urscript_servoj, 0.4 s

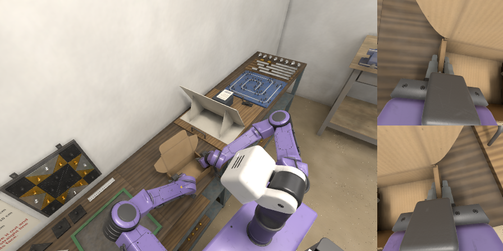R joints 103 57 55 128 -127 -72 114, 515 -196 28, 69 -1 -73, -1 -100 0, 14. L joints 112 10 53 110 -108 -73 137, 516 3 27, 68 -1 -74, -1 -100 0, 16. Torso joints 673. Base. Camera 27 213 976, 56 -41 -72, -66 -74 -9
servoj([1.8054, 0.9900, 0.9599, 2.2380, -2.2168, -1.2559, 1.9880]) # right
rq_move(217) # right
servoj([1.9480, 0.1743, 0.9171, 1.9280, -1.8780, -1.2805, 2.3930]) # left
rq_move(211) # left
set_torso([0.673])
set_base([0.000, 0.000, 0.0000])

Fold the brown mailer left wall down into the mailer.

servoj([1.7886, 0.9942, 0.9544, 2.2425, -2.2767, -1.2602, 2.0167]) # right
rq_move(224) # right
servoj([1.9520, 0.1673, 0.9039, 1.9382, -1.9177, -1.3012, 2.4354]) # left
rq_move(216) # left
set_base([0.000, 0.000, -0.0005])
